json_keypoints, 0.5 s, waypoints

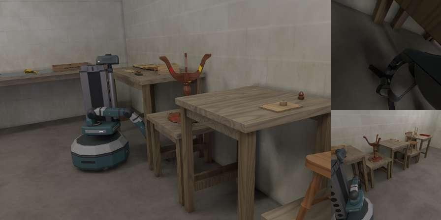R -20 665 20, -18 3 -98, 15 99 0, 6, tips 18 31 107, 18 59 108, 7 45 63. Base. Camera 2305 1121 1154, -95 -18 -26, -17 98 -6
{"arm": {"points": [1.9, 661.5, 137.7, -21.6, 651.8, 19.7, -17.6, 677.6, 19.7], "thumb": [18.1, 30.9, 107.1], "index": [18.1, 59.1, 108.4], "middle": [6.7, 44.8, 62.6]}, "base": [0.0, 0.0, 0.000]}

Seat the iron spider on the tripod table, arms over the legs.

{"arm": {"points": [-16.8, 586.2, 194.2, -39.0, 578.4, 76.1, -36.8, 598.3, 76.1], "thumb": [17.6, 33.3, 104.1], "index": [19.2, 52.8, 104.8], "middle": [6.7, 44.9, 62.5]}, "base": [-0.1, 0.0, 0.000]}
